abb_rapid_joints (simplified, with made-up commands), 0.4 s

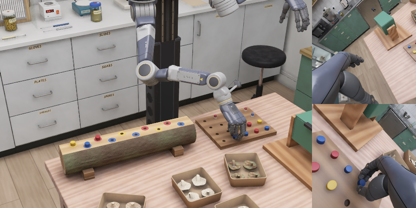R joints 17 50 -62 64 25 -59 30, 637 -73 894, 0 0 -100, 98 18 0, 14, tips 15 31 124, 24 58 126, 6 61 125, -10 40 66, -21 39 59. L joints -29 104 62 105 -74 -104 -71, 458 320 1237, 0 0 -100, -100 0 0, 96, tips 15 12 123, 21 -106 124, 4 -106 125, -13 -107 122, -28 -104 102. Torso joints 654. Base. Camera 1801 -1053 1915, -76 40 -51, 47 88 -1
T_ROB_R: MoveAbsJ [17.1,50.3,-62.4,63.9,25.4,-58.9,29.8], v10, fine, tool0;
T_ROB_R: g_MoveTo 13.7;
T_ROB_R: Set_thumb [15.1,31.1,124.3];
T_ROB_R: Set_index [23.9,58.3,125.5];
T_ROB_R: Set_middle [5.8,61.2,125.4];
T_ROB_R: Set_ring [-9.7,40.4,66.2];
T_ROB_R: Set_little [-21.2,39.4,59.3];
T_ROB_L: MoveAbsJ [-28.7,104.0,62.1,104.5,-74.0,-103.9,-71.5], v10, fine, tool0;
T_ROB_L: g_MoveTo 96.0;
T_ROB_L: Set_thumb [15.1,12.0,123.1];
T_ROB_L: Set_index [21.1,-105.6,124.2];
T_ROB_L: Set_middle [4.0,-106.2,125.3];
T_ROB_L: Set_ring [-12.5,-106.9,121.5];
T_ROB_L: Set_little [-28.1,-104.4,102.2];
Set_torso [654.1];
Set_base [0.0,0.0,0.0];

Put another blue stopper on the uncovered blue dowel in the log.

T_ROB_R: MoveAbsJ [17.4,50.9,-62.0,65.3,25.7,-60.6,29.7], v30, fine, tool0;
T_ROB_R: g_MoveTo 0.0;
T_ROB_R: Set_thumb [15.0,37.2,123.2];
T_ROB_R: Set_index [23.4,57.8,124.5];
T_ROB_R: Set_middle [5.9,58.2,124.4];
T_ROB_R: Set_ring [-9.7,40.4,63.7];
T_ROB_R: Set_little [-21.2,39.4,57.3];
